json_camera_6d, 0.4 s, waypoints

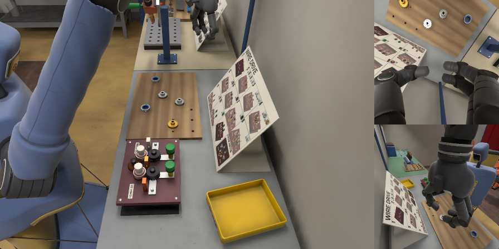R 70 -363 1016, -1 70 71, -44 -65 63, 27, tips 0 -27 159, 15 23 160, -15 23 160. Base. Camera 730, 1 -71 -71
{"arm": {"position": [0.070, -0.363, 1.016], "rotation": [-0.898, 0.307, -0.314, -0.439, -0.645, 0.625], "gripper": 0.027, "thumb": [0.000, -0.027, 0.159], "index": [0.015, 0.023, 0.160], "middle": [-0.015, 0.023, 0.160]}, "base": [0.000, 0.000, 0.000]}

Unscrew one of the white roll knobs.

{"arm": {"position": [0.070, -0.362, 1.016], "rotation": [-0.898, 0.307, -0.314, -0.439, -0.645, 0.625], "gripper": 0.019, "thumb": [0.000, -0.022, 0.156], "index": [0.015, 0.019, 0.158], "middle": [-0.015, 0.019, 0.158]}, "base": [0.000, 0.000, 0.000]}
